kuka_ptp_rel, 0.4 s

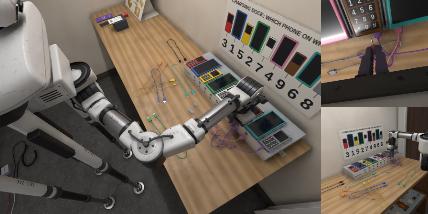R joints 74 91 -86 82 90 -93 9, 734 -321 87, 1 0 -100, -1 -100 0, 7. Torso joints 598. Base. Camera 383 -518 737, 15 55 -82, 89 -44 -13

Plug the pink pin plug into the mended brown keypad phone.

PTP_REL {A1 -3.04, A2 -0.15, A3 0.11, A4 -4.13, A5 -0.43, A6 -0.10, A7 -1.10}
GRIP(0.0)
